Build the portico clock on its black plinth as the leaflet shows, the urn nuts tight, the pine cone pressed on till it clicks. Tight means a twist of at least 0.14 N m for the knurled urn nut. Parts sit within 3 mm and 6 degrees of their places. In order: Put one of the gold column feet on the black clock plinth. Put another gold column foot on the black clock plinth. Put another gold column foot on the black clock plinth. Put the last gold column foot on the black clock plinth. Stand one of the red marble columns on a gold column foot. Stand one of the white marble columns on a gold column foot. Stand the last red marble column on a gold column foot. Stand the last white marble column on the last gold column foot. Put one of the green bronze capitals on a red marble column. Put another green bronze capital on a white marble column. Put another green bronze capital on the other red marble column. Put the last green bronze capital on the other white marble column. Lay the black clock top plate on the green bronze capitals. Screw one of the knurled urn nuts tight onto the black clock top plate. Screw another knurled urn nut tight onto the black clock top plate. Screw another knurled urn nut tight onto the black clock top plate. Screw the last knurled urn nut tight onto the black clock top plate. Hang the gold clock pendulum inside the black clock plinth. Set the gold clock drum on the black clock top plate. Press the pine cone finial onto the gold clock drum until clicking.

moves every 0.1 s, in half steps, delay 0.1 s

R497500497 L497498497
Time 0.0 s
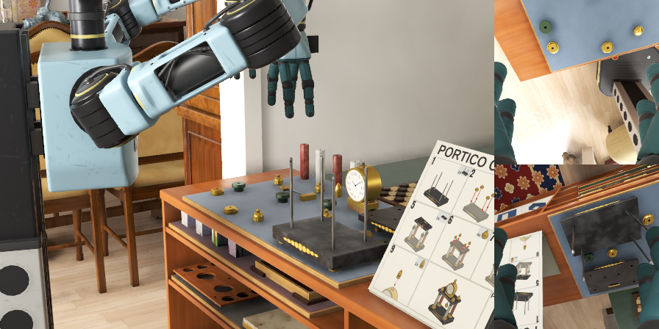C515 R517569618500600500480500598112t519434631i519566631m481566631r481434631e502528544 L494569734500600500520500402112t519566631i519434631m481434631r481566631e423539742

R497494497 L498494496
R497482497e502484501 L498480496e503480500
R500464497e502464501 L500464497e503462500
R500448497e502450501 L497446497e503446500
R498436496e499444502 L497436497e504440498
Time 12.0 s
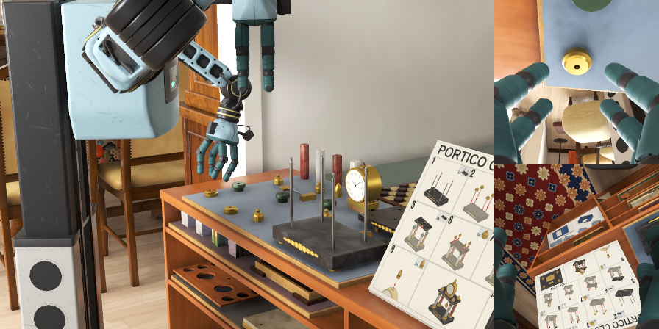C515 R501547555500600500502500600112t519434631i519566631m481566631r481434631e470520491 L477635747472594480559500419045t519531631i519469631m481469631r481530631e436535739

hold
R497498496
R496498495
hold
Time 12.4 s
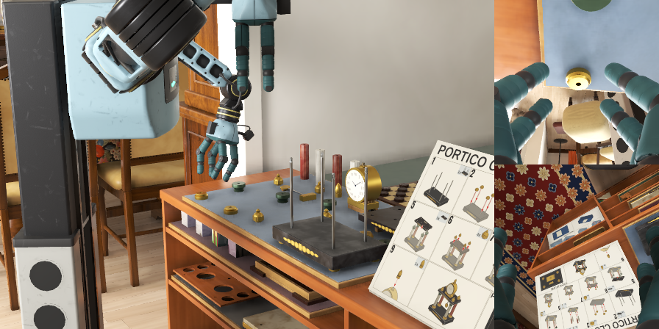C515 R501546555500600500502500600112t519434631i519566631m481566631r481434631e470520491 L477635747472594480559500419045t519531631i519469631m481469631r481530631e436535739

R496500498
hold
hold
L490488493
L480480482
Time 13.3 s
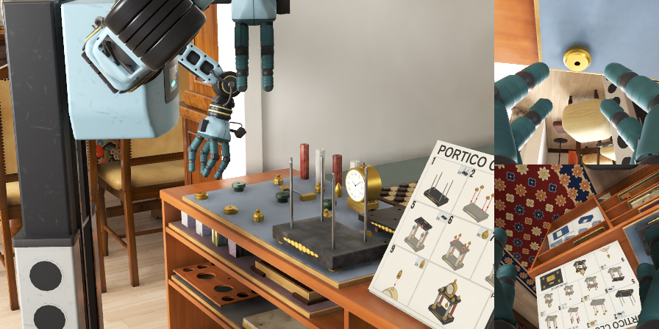C515 R500546555500600500502500600112t519434631i519566631m481566631r481434631e470520491 L470632741473594480559500419045t519531631i519469631m481469631r481530631e428532736

L479516484
L490508493
hold
hold
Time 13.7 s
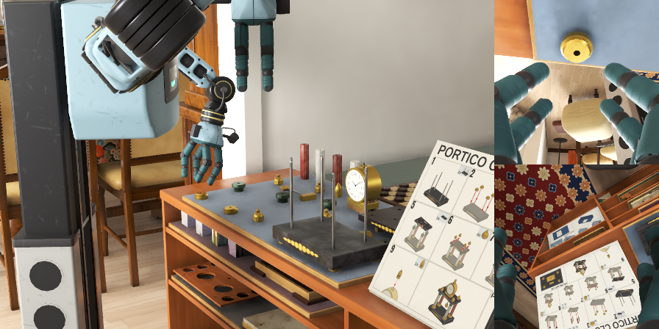C515 R500546555500600500502500600112t519434631i519566631m481566631r481434631e470520491 L467635740472594480559500419045t519531631i519469631m481469631r481530631e428531736

hold
L496516498500504500500
L496530495500508500500e517514507
L494538494500508500500e520516509
L491536495500506500500e517512507
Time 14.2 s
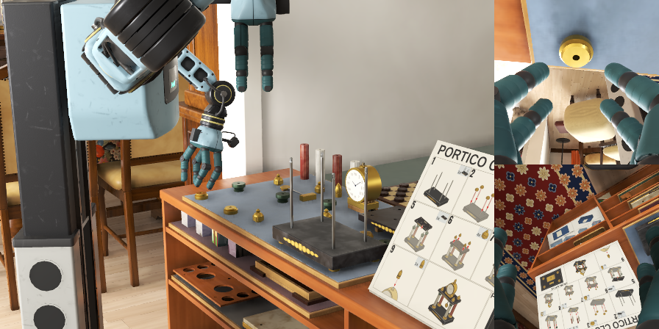C515 R500546555500600500502500600112t519434631i519566631m481566631r481434631e470520491 L466639739471594480556500417045t519531631i519469631m481469631r481530631e430533737

L493530496e515508506
L493522496e513508505
L495512497e504504502
hold
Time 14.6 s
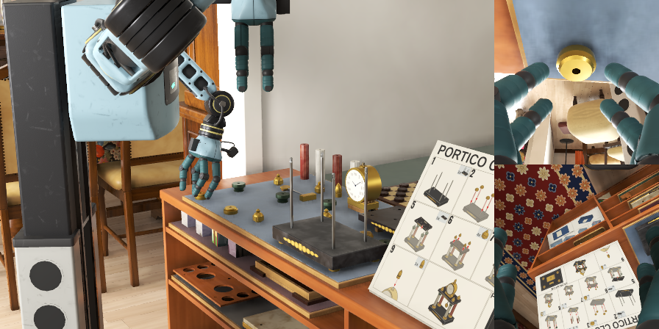C515 R500546555500600500502500600112t519434631i519566631m481566631r481434631e470520491 L466643739471594481555500416045t519531631i519469631m481469631r481530631e432534738

hold
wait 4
L500500500
hold
hold
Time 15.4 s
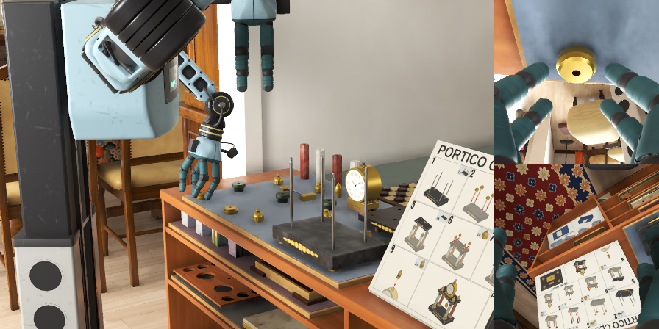C515 R500546555500600500502500600112t519434631i519566631m481566631r481434631e470520491 L466644739471594481555500416045t519531631i519469631m481469631r481530631e432534738

hold
Lt500494500i500506500m500506500r500494500
Lt500488500i500512500m500512500r500488500
Lt500488500i500512500m500512500r500488500
Lt500497500i500503500m500503500r500498500
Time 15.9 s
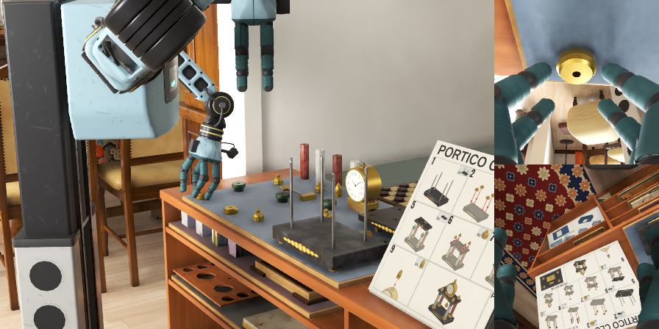C515 R500546555500600500502500600112t519434631i519566631m481566631r481434631e470520491 L466644739471594481555500416031t519523631i519476631m481476631r481524631e432534738

Lt500490496i500515495m500515495r500485495
Lt500486494i500522491m500519492r500481492
Lt500488496i500519493m500516494r500484494
Lt500493499i500512497m500504499r500496499
